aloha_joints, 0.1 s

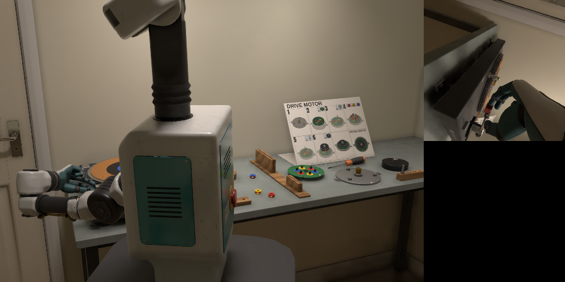R joints 43 19 40 -58 -94 23, 436 -572 136, -80 -46 -37, 50 -87 0, 29, tips 15 25 124, 24 69 126, 6 69 125, -10 40 66, -21 39 60. Torso joints 359. Base. Camera -192 736 716, 16 -94 -29, -99 -17 -1
[0.748, 0.331, 0.692, -1.010, -1.639, 0.397, 0.30, 0.015, 0.025, 0.124, 0.024, 0.069, 0.126, 0.006, 0.069, 0.125, -0.010, 0.040, 0.066, -0.021, 0.039, 0.060, 0.359, 0.000, 0.000, 0.000]

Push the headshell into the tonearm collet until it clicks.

[0.762, 0.326, 0.674, -1.016, -1.637, 0.403, 0.44, 0.015, 0.013, 0.124, 0.024, 0.081, 0.126, 0.006, 0.081, 0.125, -0.010, 0.040, 0.066, -0.021, 0.039, 0.059, 0.359, 0.000, 0.000, 0.000]
